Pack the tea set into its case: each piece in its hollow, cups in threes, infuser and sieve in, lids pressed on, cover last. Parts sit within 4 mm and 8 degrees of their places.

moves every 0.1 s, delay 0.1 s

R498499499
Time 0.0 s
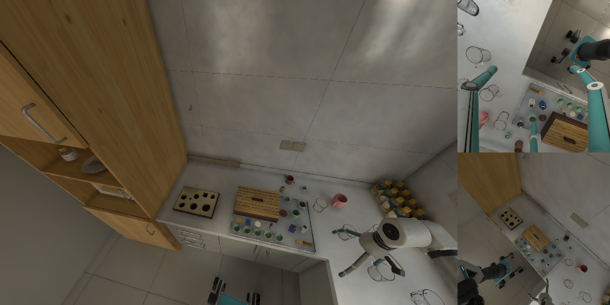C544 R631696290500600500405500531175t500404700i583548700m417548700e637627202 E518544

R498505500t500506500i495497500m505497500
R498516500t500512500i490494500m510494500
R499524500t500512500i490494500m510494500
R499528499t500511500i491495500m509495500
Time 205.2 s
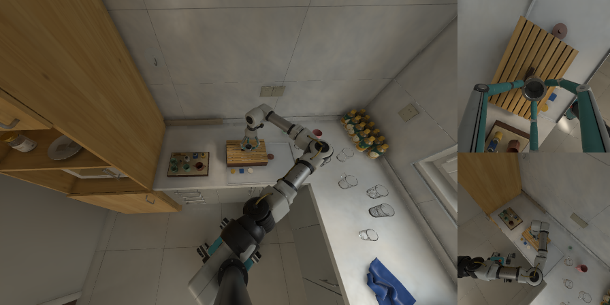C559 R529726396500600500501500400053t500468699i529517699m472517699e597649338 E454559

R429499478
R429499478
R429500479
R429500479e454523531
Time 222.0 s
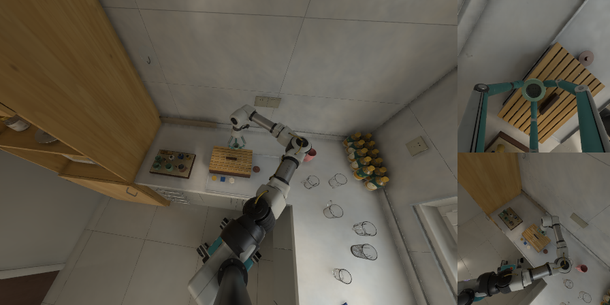C560 R508733401500600500501500400049t500469699i526515699m474516699e582661351 E454559

R426499479e451519526
R426498480
R426498479
R426498479
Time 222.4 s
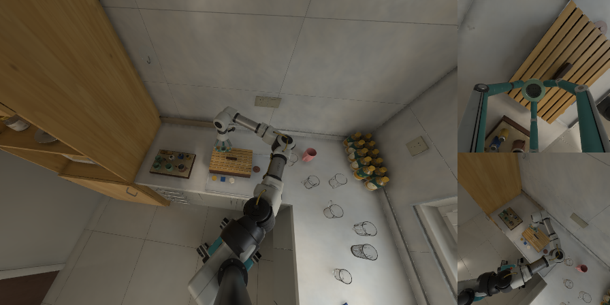C560 R485733395500600500501500400049t500469699i526515699m474516699e566667359 E454559

R426499479
R426499479m516488495
R426499479
R425498479
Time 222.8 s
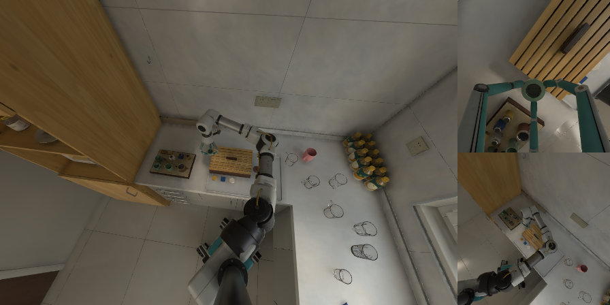C560 R462733389500600500501500400049t500469699i526515699m473515699e546671364 E454559

R426498479
R426498479
R426499479
R426498479
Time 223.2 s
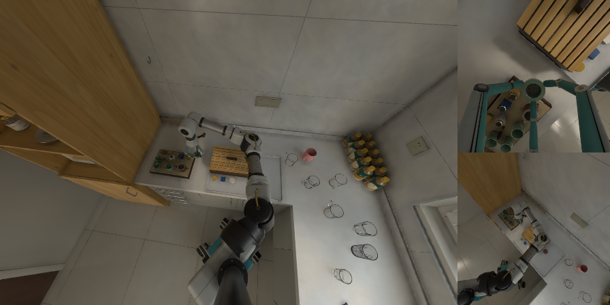C560 R438733383500600500501500400049t500469699i526515699m473515699e525674365 E454559

R426499479
R426498479
R426500479
R427503479
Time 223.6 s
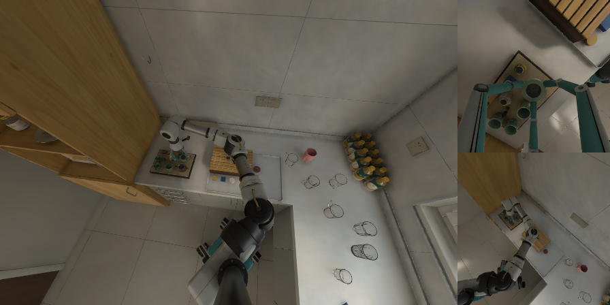C559 R415733377500600499501499400049t500469699i526515699m473515699e502673361 E454559

R431510480
R438518482
R452524485
R469527490
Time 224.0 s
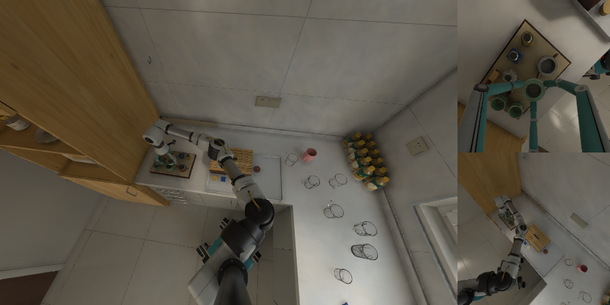C559 R395738372500600499501499400049t500469699i526515699m473515699e482672353 E454559

R484522494
R494514497
Rt500512498m518490495
hold
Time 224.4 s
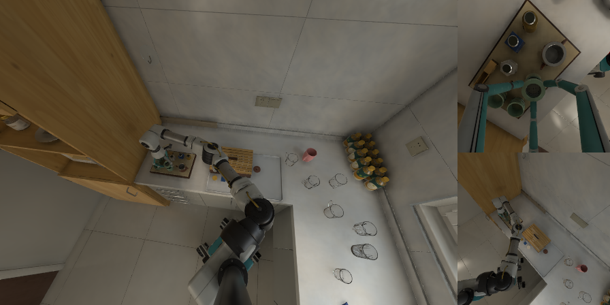C559 R391744371500600500501500400049t500469699i526515699m473515699e479674350 E454559

hold
hold
R499500499
R498502499499500501500
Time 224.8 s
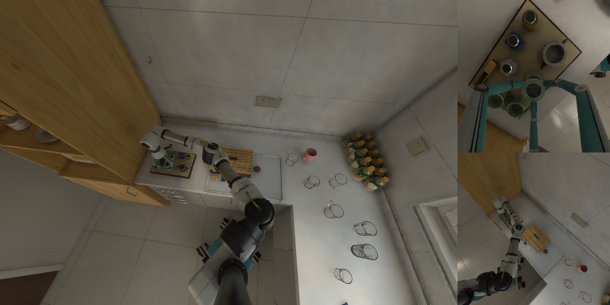C559 R391744371500600500501500400049t500468699i526515699m474515699e479674350 E454559

R498504499
R499504499
R500506498
R500509498
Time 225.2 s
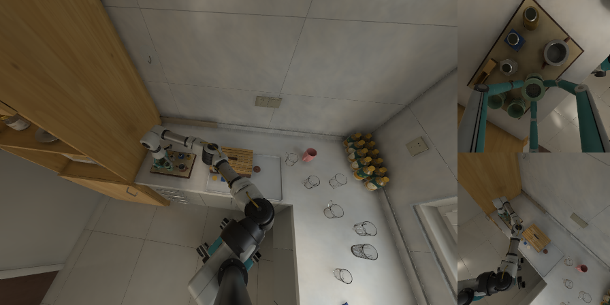C559 R391746371499600499501499400049t500468699i526515699m474515699e479675350 E454559

R500510498
R500508498t500513497m516489495
R500504498
hold
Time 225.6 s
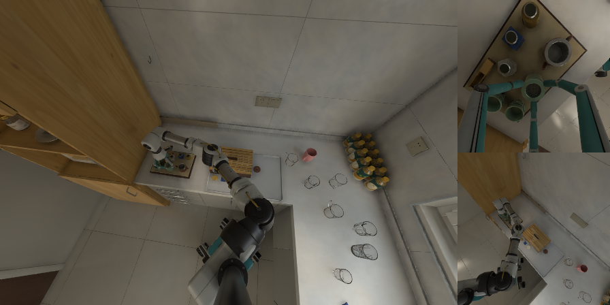C559 R391749371499600499501499400049t500468699i526515699m473515699e478676349 E454559

R500500499
hold
hold
hold
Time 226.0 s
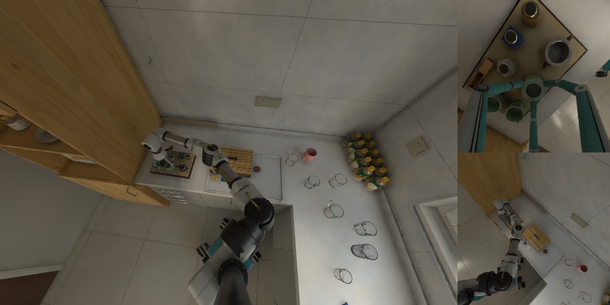C559 R390749371499600499501499400049t500469699i526515699m473515699e478676349 E454559

R500498499
R501497498
R503497498
R504497497
R504499498
R503500498
hold
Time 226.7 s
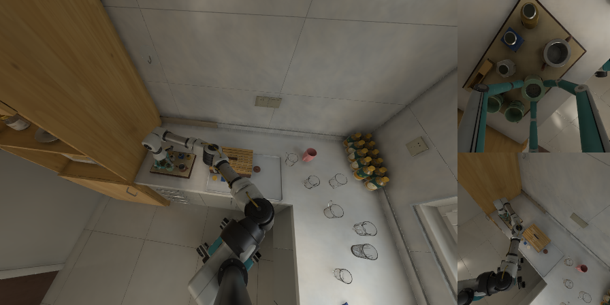C559 R391749371499600499501499400049t500469699i526515699m473515699e480677350 E454559

hold
hold
Rt500510498i488492497m513492496
Rt500503499i496497499m504497499
Rt500499500i501500500m499500500
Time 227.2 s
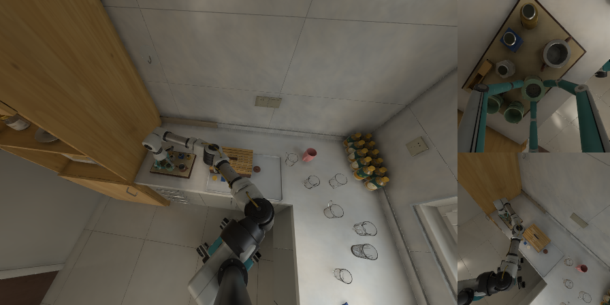C559 R392749371499600499501499400049t500468699i526515699m473515699e480677350 E454559

Rt500499500i501501500m499501500
Rt500499500i502501500m499501500
Rt500498500i502501500m499501500
Rt500494500i506503500m495503500
Rm495503500
hold
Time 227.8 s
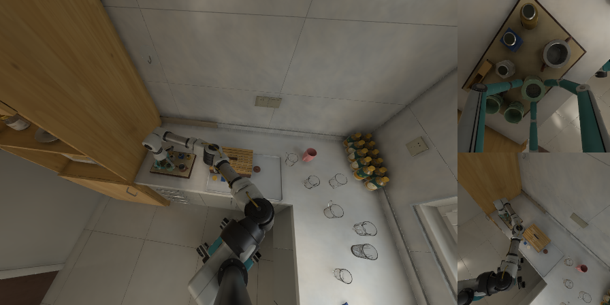C559 R392749371499600499501499400060t500462699i531518699m468518699e480677350 E454559

hold
R501497498
R504486498m500501500
R510474496500498500500
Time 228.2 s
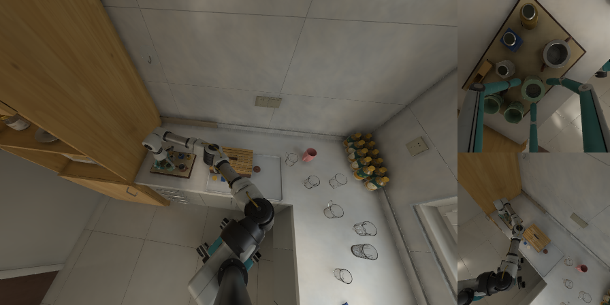C559 R392749371499600499501499400065t500461699i533519699m466519699e480677351 E454559

R527469492501492499500
R546472488501486498500
R563482485502481497500
R572490483501479497500
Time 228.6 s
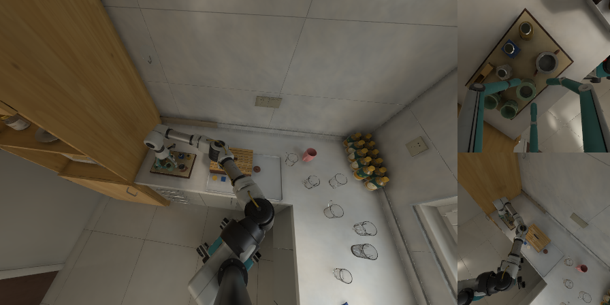C559 R403740369500600501513501401065t500461699i533519699m466520699e492675357 E454559

R575495482501478497500
R575497481501478497500
R575498481501478497500
R575498481502478497500
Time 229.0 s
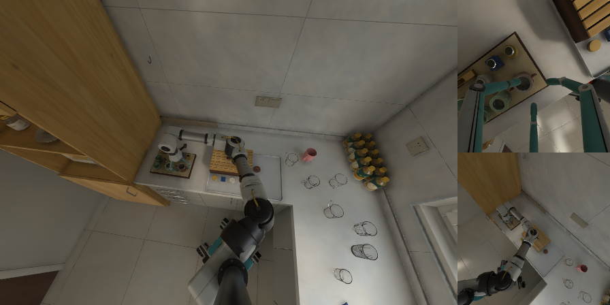C559 R426739363501600503536503407065t500461699i533519699m466520699e514676364 E454559

R576498481502478497500
R576499481502478497500
R575501481502478497500
R574505481502478498500
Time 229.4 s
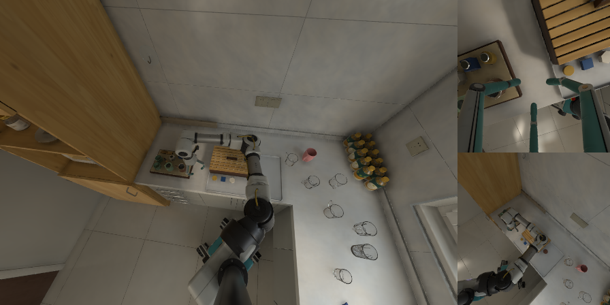C559 R450739358502600507557504418065t500461699i533519699m466520699e536675365 E454559

R570515482502479498500
R563525484502480498500
R546532488501484498500
R528532492501489499500
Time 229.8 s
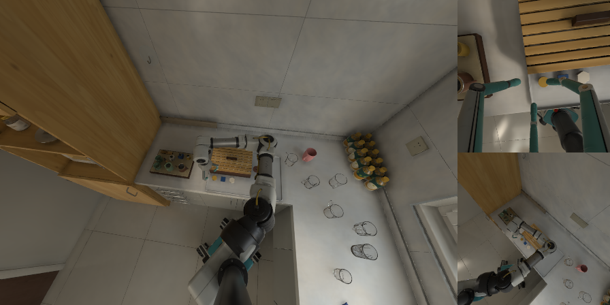C559 R470746354502599510574505433065t500461699i533519699m466520699e555673362 E454559

R513523495500494499500
hold
R502504498
hold
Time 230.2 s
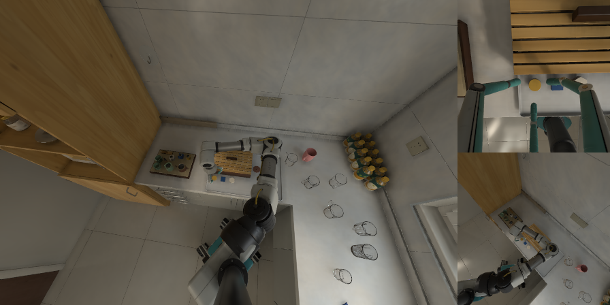C559 R473752353502599510577505437065t500461699i533519699m466520699e558674361 E454559

hold
hold
R500509498499500499500t500502500i498499500m502499500
R500518498499500497500t500507500i493496500m507496500
R500525498498500496500t500501500i499500500m501499500
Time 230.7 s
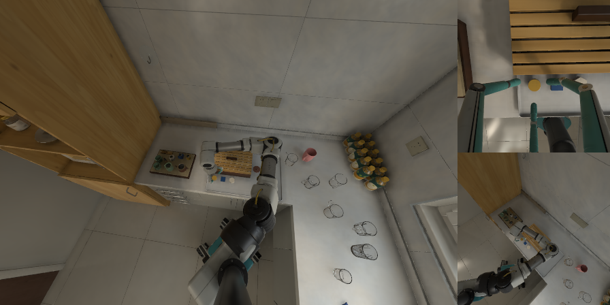C559 R473753353503599510577504437063t500462699i532518699m467519699e558675361 E454559

R500525499498500496500t500506499i491495498m509495498
R500522498t500501500i499499500m502499500
R500518498t500503501i497498501m503498501
R500512498t500503501i499500501m501499501
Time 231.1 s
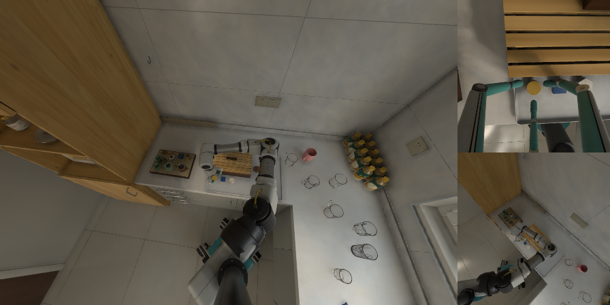C559 R474761353507599508577500437050t500467699i526515698m474515699e555679361 E454559

R500506499
Rt500503499i495498499m505497499
Rt500512497i484490496m517490495
Rt500503500i497498500m504498500
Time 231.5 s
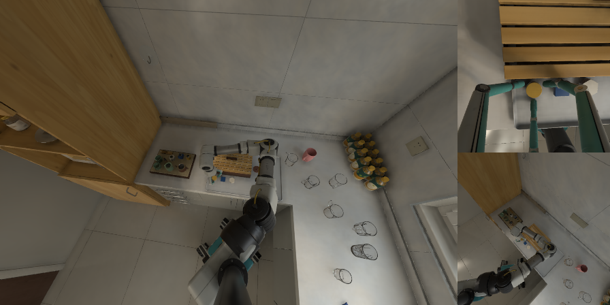C559 R474764353507599508577500437041t500471699i523513699m477513699e555679361 E454559

Rt500498502i505503502m495503502
Rt500497502i507504502m492505502
Ri499500501m501500501
Ri496497500m504497500
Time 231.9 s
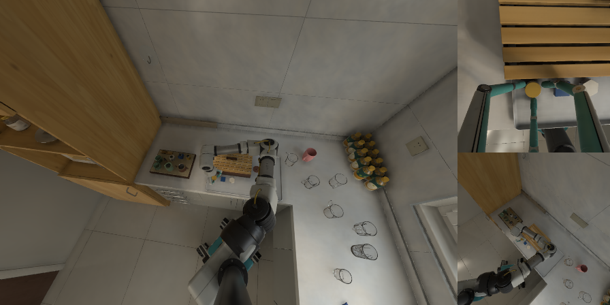C559 R474764353507599508577500437044t500471700i524514700m476514700e555679361 E454559

Ri495497500m505497500
Ri495497500m505497500
Ri495497500m505497500
Ri495497500m505497500
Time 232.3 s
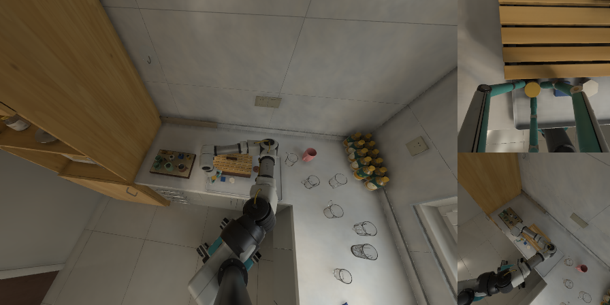C559 R474764353507599508577500437035t500471700i519511700m482510700e555679361 E454559

Rt500507498i493496497m507496497
Rt500518495i482490493m518490493
Rt500526492i471484487m528484487
Rt500527491i469482485m531482485
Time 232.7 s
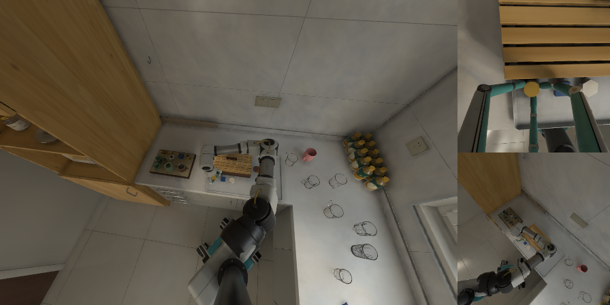C559 R474764353507599508577500437030t500473699i517510700m484509700e555679361 E454559

R500497498t500525492i469481485
R500490499i470480485
R500479499
R498464501
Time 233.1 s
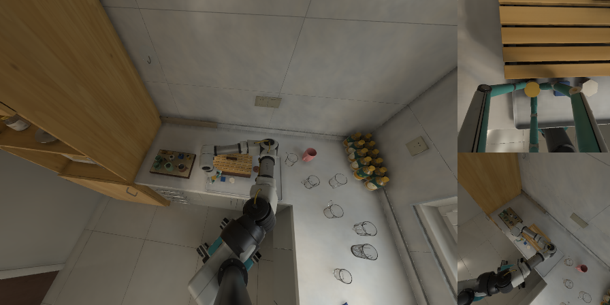C559 R474762353507599508577500437029t500474699i516511699m485510699e556679361 E454559

R494451503
R484444510e488482507
R473444519
R461455528
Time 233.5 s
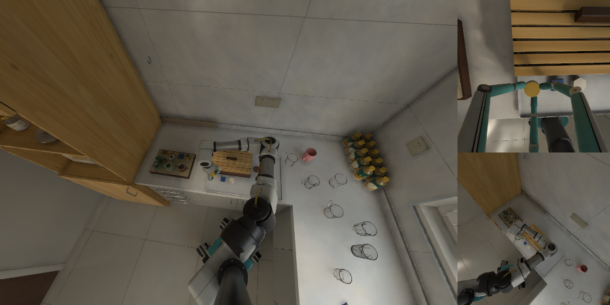C559 R471748355506599508577500437029t500474699i516511699m485510699e552674363 E454559

R452467535
R447480539
R444490541
R443496542
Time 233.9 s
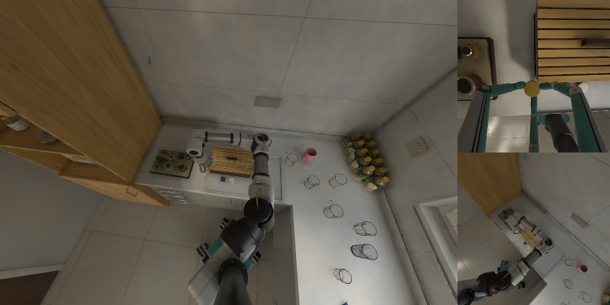C559 R456738366507599507577499437029t500474699i516511699m485510699e537673365 E454559

R443500543i470479486
R442502543
R443504542
R447509539
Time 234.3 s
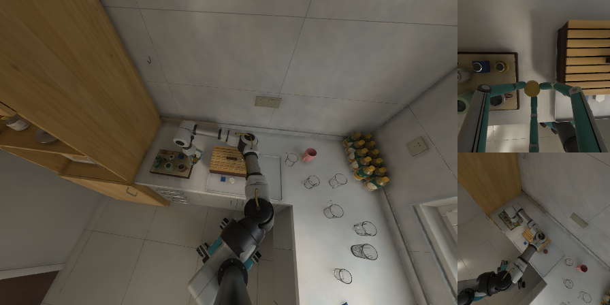C559 R438738380508600506577498437029t500474699i516510699m485510699e519673365 E454559

R455514534
R468519524
R481521514
R491516507
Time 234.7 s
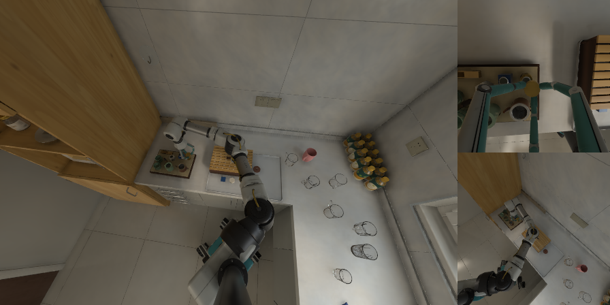C559 R425743390508600506577498437029t500474699i516510699m485510699e506673362 E454559

R497509502
hold
hold
hold
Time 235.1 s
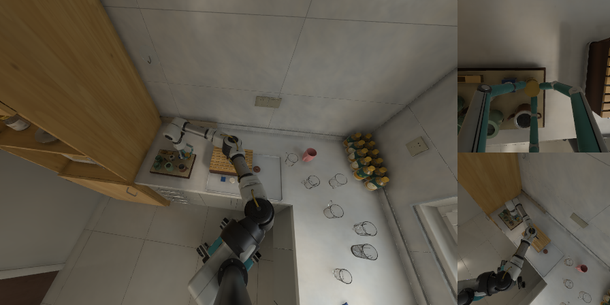C559 R423746392507599507577499437029t500474699i516510699m485510699e505674362 E454559

hold
R501501498
R501503498
R501504498t500524493i471479485
R501504498
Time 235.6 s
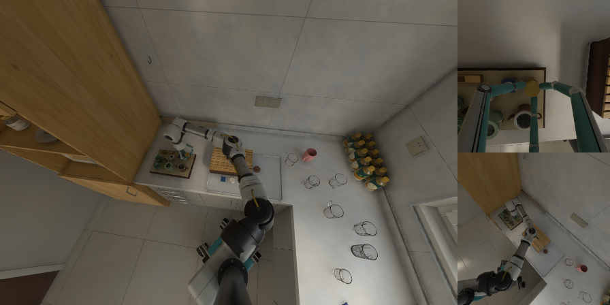C559 R424747392507599508577500437029t500474699i516510699m485510699e505675362 E454559

R500506498
R500509498
R500510499
R500509499
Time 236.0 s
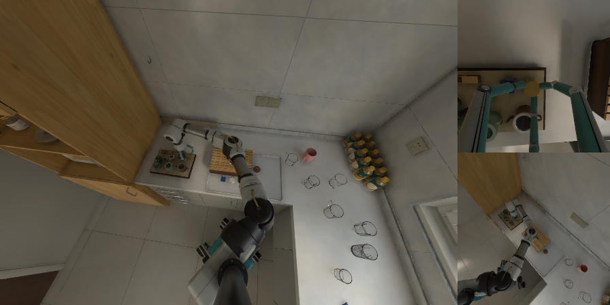C559 R424750391507599508577499437029t500474699i517510699m485510699e505676362 E454559

R500507499
R501508498i470480485m528481487
R501508499
hold
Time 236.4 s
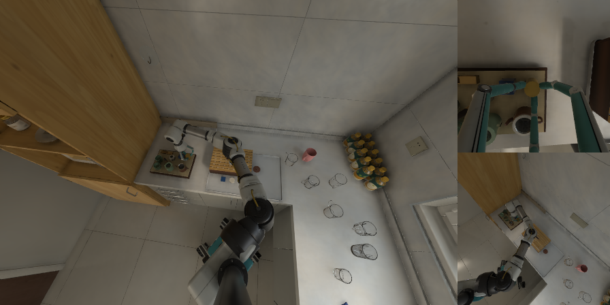C559 R423751392506599508577500437029t500474699i517510699m486510698e505677362 E454559

R501503499
R501500499
R501497499
R501496499
